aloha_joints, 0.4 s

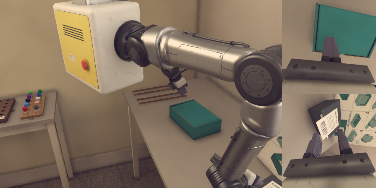R joints 11 97 -101 115 -72 -56 69, 166 -556 947, 78 -9 -62, 62 -8 78, 40. L joints 63 24 -98 105 35 -72 77, 478 24 965, 42 -12 -90, -27 -96 0, 0. Torso joints 501. Base. Camera -431 -817 1565, 54 72 -44, 78 -62 -6
[1.105, 0.420, -1.711, 1.838, 0.614, -1.251, 1.338, 0.00, 0.186, 1.693, -1.763, 2.003, -1.252, -0.970, 1.197, 0.42, 0.501, 0.000, 0.000, 0.000]

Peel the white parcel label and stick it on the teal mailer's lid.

[1.105, 0.420, -1.711, 1.838, 0.614, -1.251, 1.339, 0.01, 0.159, 1.666, -1.804, 1.913, -1.344, -1.073, 1.300, 0.42, 0.501, 0.000, 0.000, 0.000]
